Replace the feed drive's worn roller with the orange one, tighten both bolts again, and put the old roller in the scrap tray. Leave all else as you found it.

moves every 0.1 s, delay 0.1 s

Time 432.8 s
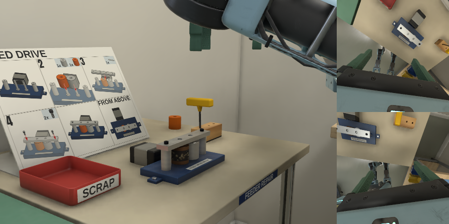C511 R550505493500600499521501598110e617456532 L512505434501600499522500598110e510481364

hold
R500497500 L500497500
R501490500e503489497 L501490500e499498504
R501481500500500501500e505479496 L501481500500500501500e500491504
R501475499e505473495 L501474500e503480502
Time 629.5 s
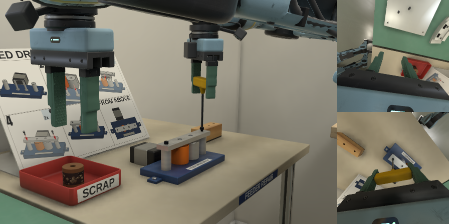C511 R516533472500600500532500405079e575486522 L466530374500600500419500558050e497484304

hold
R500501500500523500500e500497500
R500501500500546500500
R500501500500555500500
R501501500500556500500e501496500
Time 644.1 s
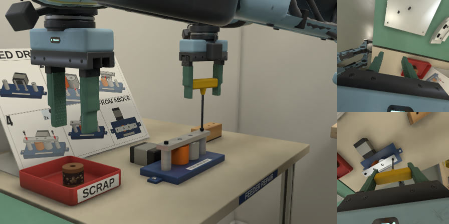C511 R516534473500600500584500555079e577479522 L466530374500600500419500558050e497484304

R500501501500555500500
R500500501500552500500
R500497501500533500500e500493498
R500494501500508500500
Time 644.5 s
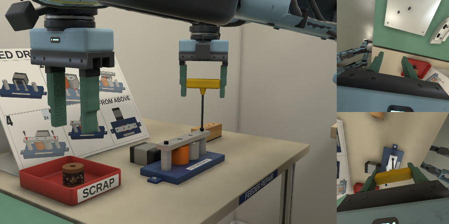C511 R516534473500600500597500478079e577476522 L466530374500600500419500558050e497484304

R500493500501479500500
R500497500501457500500
R500500499500446500500e499506501
R500500500500444500500
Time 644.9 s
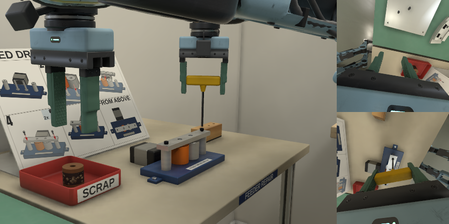C511 R516532473500600500600500499079e577476522 L466530374500600500419500558050e497484304

R500500500500445500500
R500500499500445500500e499504500
R500500499501444500500
R500500499501444500500
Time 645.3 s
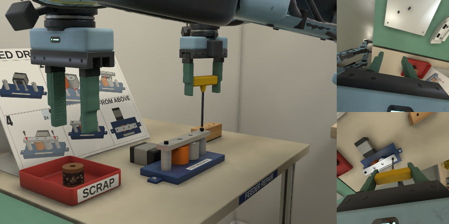C511 R516532473500600500569500573079e577479522 L466530374500600500419500558050e497484304

R500501500500444499500e498507500
R500500500500444500500
R500500500500445500500e499504500
R500500500501445500500
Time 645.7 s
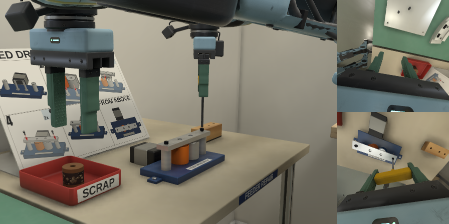C511 R516532472500600500493500600079e576481522 L466530374500600500419500558050e497484304

R500500500501444500500e499504500
R500500499500444500500
R500500500500444500500e500501500
R501500500500444500500
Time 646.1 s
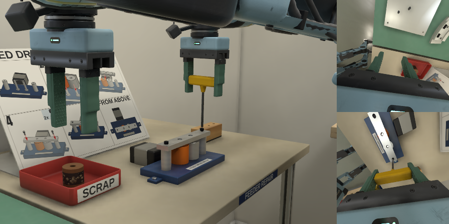C511 R516532472500600500422500562079e576483522 L466530374500600500419500558050e497484304

R501500500500444500500
R500501500501445500500
R499500501501445500500e500501500
R500500500500444500500
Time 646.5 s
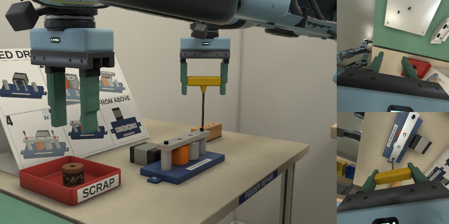C511 R516532472500600500401500485079e576485522 L466530374500600500419500558050e497484304

R500500500500444500500
R500501501500444500500
R500500500500444500500e501501501
R500500500500445500500
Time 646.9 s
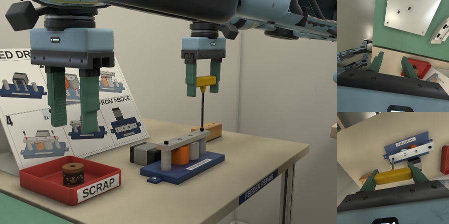C511 R516532472500600500444500417079e575487522 L466530374500600500419500558050e497484304

R500499500501445500500
R500500500500448500500
R499501500500467500500
R500503501500488500500
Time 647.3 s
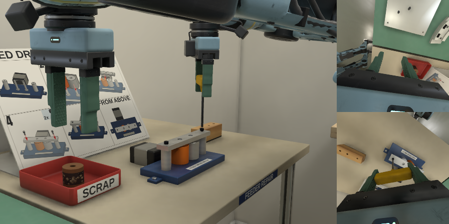C511 R516532472500600500521500402079e575488522 L466530374500600500419500558050e497484304

R500504500e500498500
R500504500500500500500
R500502500
hold
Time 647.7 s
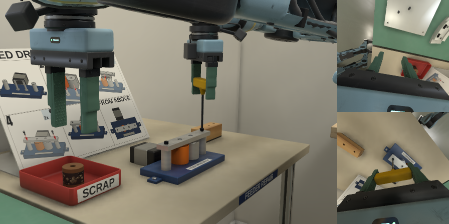C511 R516534472500600500531500405079e575488522 L466530374500600500419500558050e497484304

hold
R500501500500523500500
R500501500500546500500
R500501500500555500500e500498500
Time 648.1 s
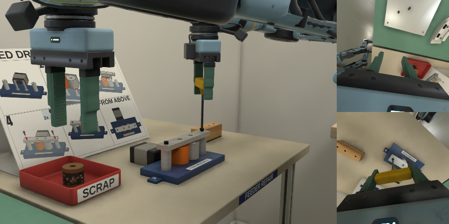C511 R516534472500600500509500400079e575488522 L466530374500600500419500558050e497484304

R500501500500555500500
R500501500500555500500
R500501500500556500500e502496501
R500501500500556500500
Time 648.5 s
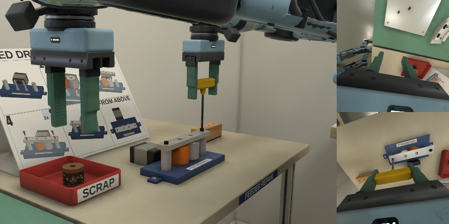C511 R516534472500600500434500425079e575487522 L466530374500600500419500558050e497484304

R501501500500555500500
R500501500500555500500e500497500
R500501500500556500500
R500501500500556500500
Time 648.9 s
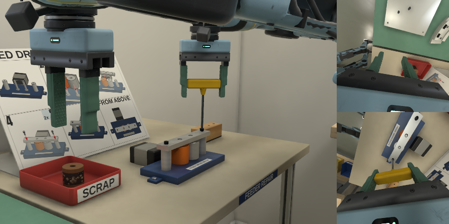C511 R516534472500600500400500498079e576486522 L466530374500600500419500558050e497484304

R500501500500556500500e501496500
R500501500499556500500
R500501500499556500500
R500501500500556500500e501495500
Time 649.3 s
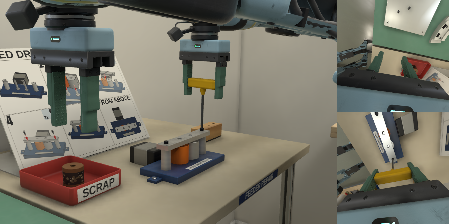C511 R516534472500600500431500572079e576484522 L466530374500600500419500558050e497484304

R500501500500555500500
R500501500499555500500
R500501500499556500500e501495500
R500501500499556500500
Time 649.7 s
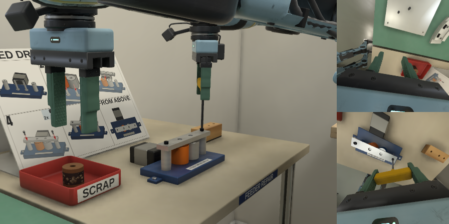C511 R516534472500600500506500600079e576483522 L466530374500600500419500558050e497484304

R500501500500556500500
R500501501500556500500
R500501501500555500500e500495499
R500501501499556500500
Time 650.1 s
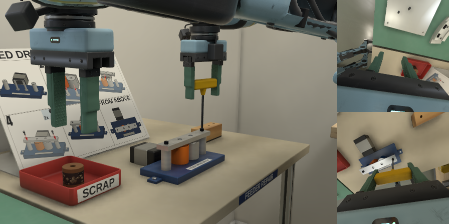C511 R516534472500600500578500563079e576481522 L466530374500600500419500558050e497484304

R500501501500556500500
R500501501500556500500e501492499
R500500501500552500500
R500497501500533500500
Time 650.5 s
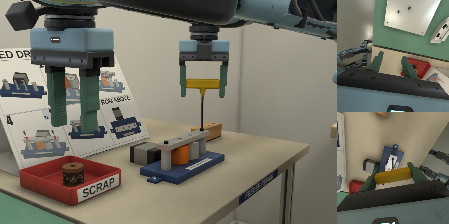C511 R516534473500600499599500486079e577479522 L466530374500600500419500558050e497484304

R500494501501508500500
R500493500501479500500
R500497500501456500500
R500500499500446500500e498506500
